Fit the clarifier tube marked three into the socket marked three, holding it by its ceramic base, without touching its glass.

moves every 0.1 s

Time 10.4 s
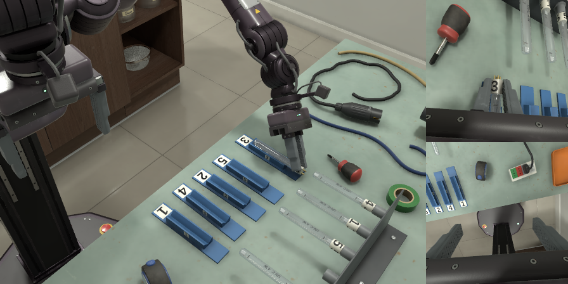C545 R449604349500600500425500434110e376538330 L546681409521570432439455435017e485587499

L499499500
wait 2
L499495500
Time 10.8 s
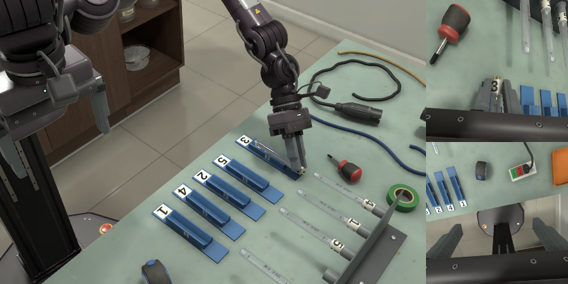C545 R449604349500600500425500434110e376538330 L546681409521570432439455435017e485587499

L499492500
L499489501502500498500
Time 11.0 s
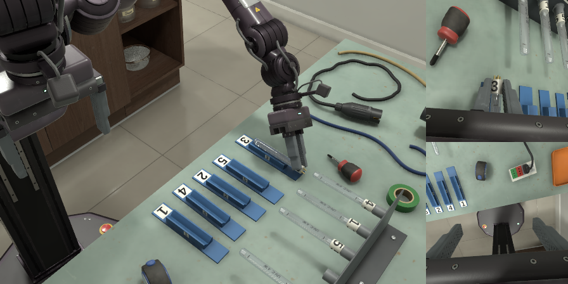C545 R449604349500600500425500434110e376538330 L546679409521570432439455435017e485587500

L498486500504500496500
L496482493507500494500
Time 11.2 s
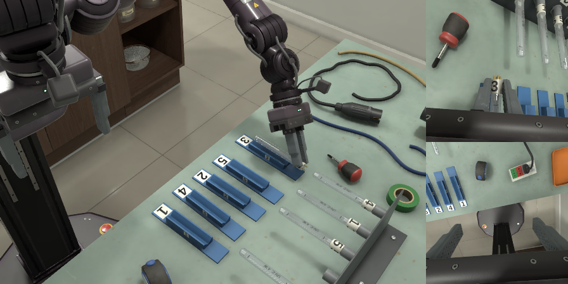C545 R449604349500600500425500434110e376538330 L546677409523572434438458433017e483585500

L495478486509499492500
L493475481511499490500
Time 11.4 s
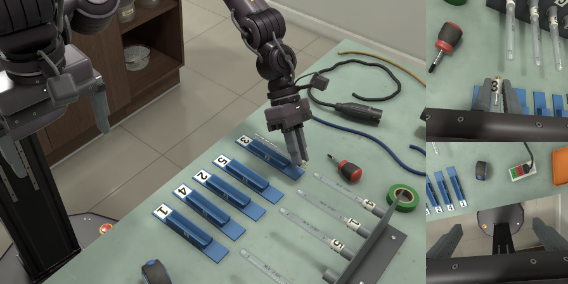C545 R449604349500600500425500434110e376538330 L545673407526574438437464431017e483584501

L492473477512500489500
L491477474513500489500
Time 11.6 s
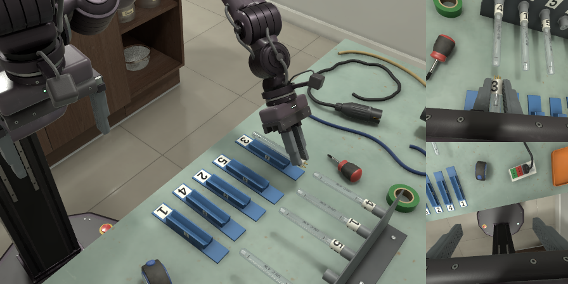C545 R449604349500600500425500434110e376538330 L544668403533576444435476428017e484585500

L490484472513499489500
L488492466513499489500
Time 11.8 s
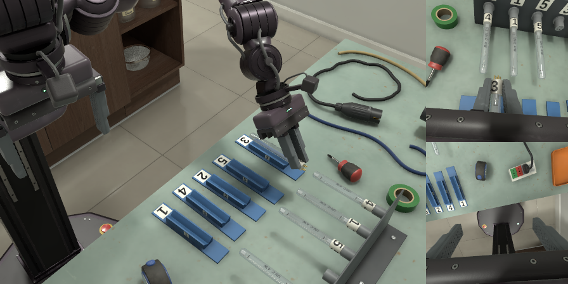C545 R449604349500600500425500434110e376538330 L542663395541579454433492426017e489590496

L487497460513499489500
L485500457513499488500e543553439
